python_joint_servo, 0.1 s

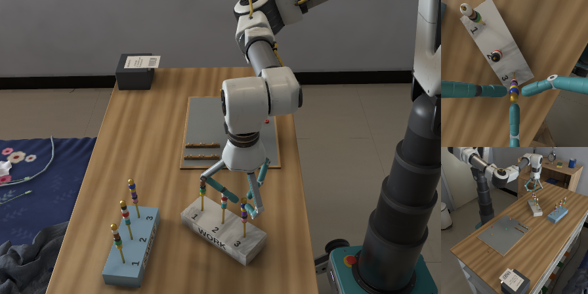R joints 68 6 -86 100 69 -95 -73, 464 148 935, -1 0 -100, -97 26 1, 24, tips 0 -18 167, 16 9 167, -15 9 167. Torso joints 459. Base. Camera 552 836 1729, -4 -75 -66, -100 9 -4
arm.servo_j([1.189, 0.101, -1.496, 1.743, 1.200, -1.667, -1.270])
arm.gripper.move(0.024)
arm.move_thumb(0.000, -0.018, 0.167)
arm.move_index(0.016, 0.009, 0.167)
arm.move_middle(-0.015, 0.009, 0.167)
torso.move(0.459)
base.move(0.000, 0.000, 0.000)

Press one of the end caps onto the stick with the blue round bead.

arm.servo_j([1.192, 0.101, -1.494, 1.744, 1.203, -1.669, -1.269])
arm.gripper.move(0.023)
arm.move_index(0.015, 0.009, 0.167)
arm.move_middle(-0.015, 0.009, 0.168)
